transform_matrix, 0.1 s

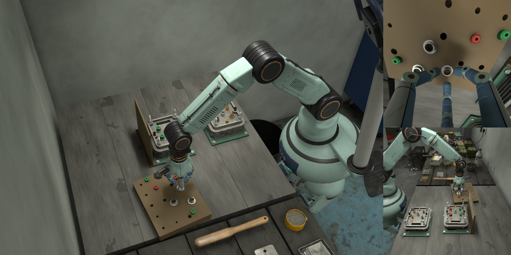R 522 42 61, -1 1 -100, -21 -98 -1, 31, tips 0 -23 147, 20 12 147, -20 12 147. Base. Camera 791 884 1287, -24 -64 -73, -94 34 1
matrix: 0.978 -0.210 -0.009 0.522 -0.210 -0.978 0.008 0.042 -0.010 -0.006 -1.000 0.061; gripper: 0.031; thumb: 0.000 -0.023 0.147; index: 0.020 0.012 0.147; middle: -0.020 0.012 0.147
base: 0.000 0.000 0.000

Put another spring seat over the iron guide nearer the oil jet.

matrix: 0.978 -0.210 -0.009 0.522 -0.210 -0.978 0.008 0.041 -0.010 -0.006 -1.000 0.052
